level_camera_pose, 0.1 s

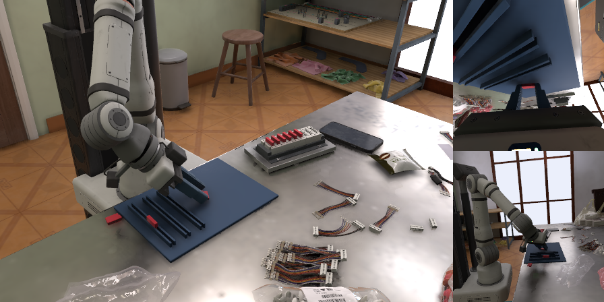R -49 498 655, 68 72 14, -20 1 98, 27. Camera 1271, 1 52 85, 100 -1 0
R488625414568572514480501598027

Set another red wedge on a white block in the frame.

R488621414567572514479500598000
